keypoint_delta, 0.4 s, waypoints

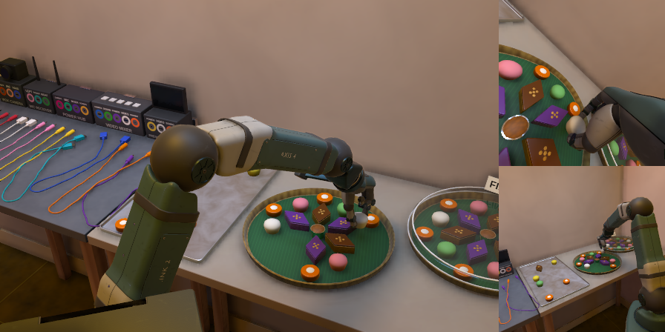R 219 783 1002, 9 99 -8, 65 0 76, 19, tips 15 23 124, 15 70 125, 7 43 69. Base. Camera 849, -2 54 84, 100 3 0

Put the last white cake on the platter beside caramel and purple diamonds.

R515508486508500510490500487t500503499i501497500m500500501 B500500500
